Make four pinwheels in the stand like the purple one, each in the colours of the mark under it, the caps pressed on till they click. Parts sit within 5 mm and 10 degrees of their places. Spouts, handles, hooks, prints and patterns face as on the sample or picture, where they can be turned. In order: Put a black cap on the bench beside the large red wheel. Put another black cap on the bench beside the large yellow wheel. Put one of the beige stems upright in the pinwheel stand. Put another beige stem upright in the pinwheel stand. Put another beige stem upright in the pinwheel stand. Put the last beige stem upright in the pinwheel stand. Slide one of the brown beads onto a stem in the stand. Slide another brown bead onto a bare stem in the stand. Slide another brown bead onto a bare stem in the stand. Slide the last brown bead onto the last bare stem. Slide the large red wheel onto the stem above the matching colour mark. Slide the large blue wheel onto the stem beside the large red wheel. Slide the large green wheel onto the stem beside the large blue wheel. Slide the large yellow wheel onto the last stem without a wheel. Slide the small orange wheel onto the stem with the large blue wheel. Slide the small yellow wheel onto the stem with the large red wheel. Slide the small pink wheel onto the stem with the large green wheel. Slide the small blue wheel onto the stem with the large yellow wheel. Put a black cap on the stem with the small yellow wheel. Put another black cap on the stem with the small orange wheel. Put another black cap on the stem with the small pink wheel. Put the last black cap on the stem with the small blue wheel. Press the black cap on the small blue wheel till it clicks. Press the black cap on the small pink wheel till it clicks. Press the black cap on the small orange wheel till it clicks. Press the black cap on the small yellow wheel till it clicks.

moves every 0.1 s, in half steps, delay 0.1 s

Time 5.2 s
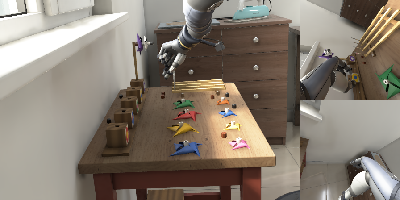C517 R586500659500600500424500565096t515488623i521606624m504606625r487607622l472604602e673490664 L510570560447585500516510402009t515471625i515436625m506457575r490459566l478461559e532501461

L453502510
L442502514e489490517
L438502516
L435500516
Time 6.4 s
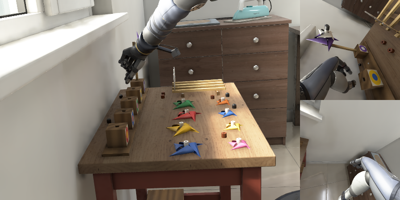C517 R586500659500600500424500565096t515488623i521606624m504606625r487607622l472604602e673490664 L474574573447585500516510402009t515471625i515436625m506457575r490459566l478461559e526501479

L474534551e497516567
L475532552e500514570
L476530551e503516572
L481526539
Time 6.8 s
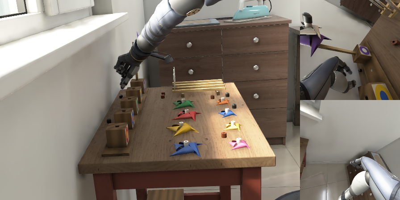C517 R586500659500600500424500565096t515488623i521606624m504606625r487607622l472604602e673490664 L468582585447585500516510402009t515471625i515436625m506457575r490459566l478461559e525505494

L486516527
L491508514
L498504506
hold
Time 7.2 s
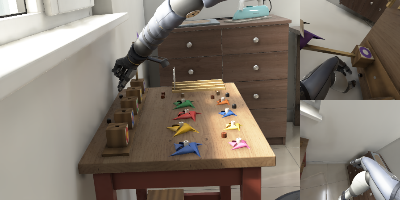C517 R586500659500600500424500565096t515488623i521606624m504606625r487607622l472604602e673490664 L466585590447585500516510402009t515471625i515436625m506457575r490459566l478461559e526507504

hold
L500500500
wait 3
L500510500
L502522501
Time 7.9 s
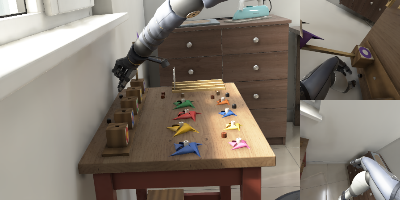C517 R587500659500600500424500565096t515488623i521606624m504606625r487607622l472604602e673490664 L466586590447585500516510402009t515471625i515436625m506457575r490459566l478461559e526507505

L500528503
L500526503
L502522504
L500518503
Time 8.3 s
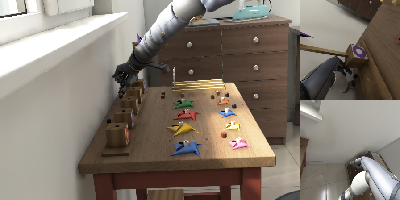C517 R586500659500600500424500565096t515488623i521606624m504606625r487607622l472604602e673490664 L466591591447585500516510402009t515471625i515436625m506457575r490459566l478461559e528511507

L500510503
L500504500
hold
Lt501494500i500504500
Lt501493500i500505500
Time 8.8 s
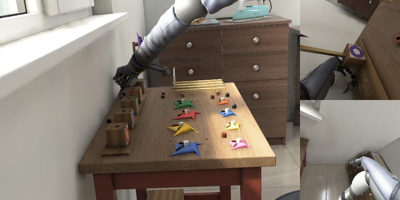C517 R587500659500600500424500565096t515488623i521606624m504606625r487607622l472604602e673490664 L466593591447585500516510402009t514471625i515436625m506457575r490459566l478461559e529513509

Lt501493500i500505500
Lt501493500i501505500
Lt502496499i501504499m500500499
Lt502493498i501507498m500500497r500500497l501500498
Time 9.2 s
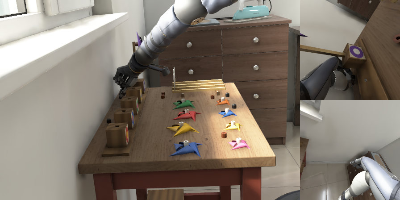C517 R587500659500600500424500565096t515488623i521606624m504606625r487607622l472604602e673490664 L466593591447585500516510402003t514466625i515439626m506457575r490459566l478461559e529513509

hold
Lt502491498i501508498m500500497r500500497l501500497
Lm500500497r500500497
Lm500500497l500500498
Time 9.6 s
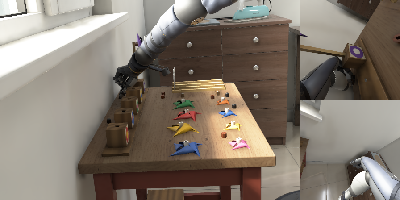C517 R587500659500600500424500565096t515488623i521606624m504606625r487607622l472604602e673490664 L466593591447585500516510402001t514465625i516441626m506456571r490460563l479461556e529513509

hold
L500498500m500500497r500499498l500499498
L500484497
L501466493t501493498r500499498
L504454485i501507498r500499499
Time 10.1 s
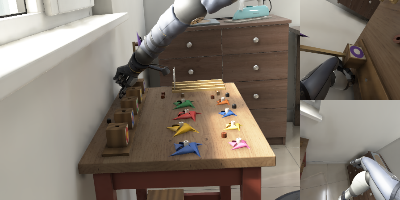C517 R586500659500600500424500565096t515488623i521606624m504606625r487607622l472604602e673490664 L466592591447585500516510402001t515465625i516440626m506456568r490459560l479460554e528512508

L510454475
L516460462m500500501r500500501l500500501
L520464454
L525466451501500498500
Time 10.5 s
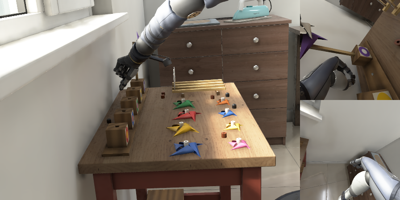C517 R587500659500600500424500565096t515488623i521606624m504606625r487607622l472604602e673490664 L468582586446584500516510402002t514465625i516440626m506456567r490458559l479460554e525507497

L528468450
L526468449
L528470450
L540474455t501492498i501508498e507478444
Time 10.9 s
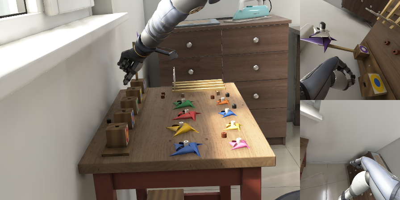C517 R586500659500600500424500565096t515488623i521606624m504606625r487607622l472604602e673490664 L474575575447585500516511402002t514465625i516440626m506456568r490459560l478460555e526503482

L554480459t501493498i501507498m500500499
L569486466
L580494475
L582498479t501492498i501508498
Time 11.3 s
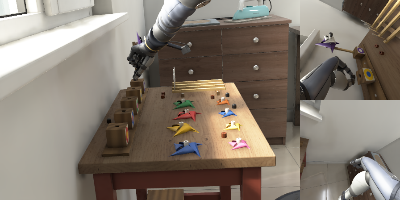C517 R586500659500600500424500565096t515488623i521606624m504606625r487607622l472604602e673490664 L485570565447585500516511402002t514465625i516440626m507456567r490459560l478460555e528500469

L583500478r500500499l501500499
L577502470
L563510458
L531524443
